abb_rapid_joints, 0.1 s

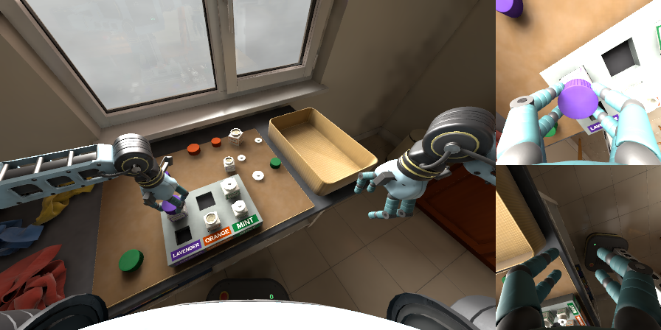R joints 117 93 -108 136 -84 97 39, 324 -322 193, 0 0 -100, -100 -9 0, 53, tips 19 -35 131, 19 34 131, -19 34 131, -19 -34 131. L joints 92 70 -101 131 -96 82 -35, 359 234 109, -1 0 -100, -11 -99 0, 35, tips 20 25 130, 19 -26 131, -19 -27 131, -19 26 131. Torso joints 638. Base. Head 0 51. Camera 129 -1 582, 63 0 -78, 0 -100 0
T_ROB_R: MoveAbsJ [117.3,92.9,-108.3,136.4,-84.5,97.0,38.8], vmax, fine, tool0;
T_ROB_R: g_MoveTo 52.6;
T_ROB_R: Set_thumb [18.6,-34.5,131.2];
T_ROB_R: Set_index [18.6,34.2,130.7];
T_ROB_R: Set_middle [-18.6,34.3,130.8];
T_ROB_R: Set_ring [-18.6,-34.3,130.9];
T_ROB_L: MoveAbsJ [91.6,70.3,-101.3,131.1,-95.8,82.4,-35.2], vmax, fine, tool0;
T_ROB_L: g_MoveTo 34.8;
T_ROB_L: Set_thumb [19.5,24.7,130.0];
T_ROB_L: Set_index [18.6,-26.4,130.7];
T_ROB_L: Set_middle [-18.6,-26.6,130.7];
T_ROB_L: Set_ring [-18.6,25.7,130.7];
Set_torso [637.9];
Set_base [0.0,0.0,0.0];
Set_head [-0.1,50.9];

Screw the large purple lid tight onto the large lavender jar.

T_ROB_R: g_MoveTo 53.2;
T_ROB_R: Set_index [18.6,34.5,130.7];
T_ROB_R: Set_middle [-18.6,35.2,130.9];
T_ROB_R: Set_ring [-18.6,-35.1,130.9];
T_ROB_L: MoveAbsJ [90.9,70.6,-100.9,131.4,-96.6,82.3,-73.1], vmax, fine, tool0;
T_ROB_L: g_MoveTo 19.5;
T_ROB_L: Set_thumb [18.5,4.4,123.0];
T_ROB_L: Set_index [20.6,7.6,114.7];
T_ROB_L: Set_middle [-16.6,8.4,114.7];
T_ROB_L: Set_ring [-16.6,-8.3,114.7];
Set_base [-0.2,0.2,0.0];
